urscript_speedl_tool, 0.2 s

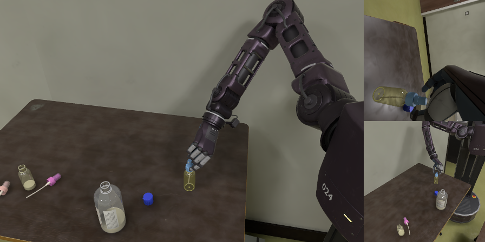R 28 623 623, -61 79 -4, 4 -2 -100, 22, tips 12 15 104, 13 64 105, 5 36 62, -9 34 55, -18 33 49. Camera 731, 0 61 79, 100 0 0

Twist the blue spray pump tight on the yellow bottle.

speedl(in_tool([-0.003, -0.003, 0.002, -0.03, 0.77, -0.03]), a=5)
rq_move(184)
set_thumb([0.000, 0.000, 0.000])
set_index([0.000, 0.000, 0.000])
set_middle([0.000, 0.000, 0.000])
set_ring([0.000, 0.000, 0.000])
set_little([0.000, 0.000, 0.000])
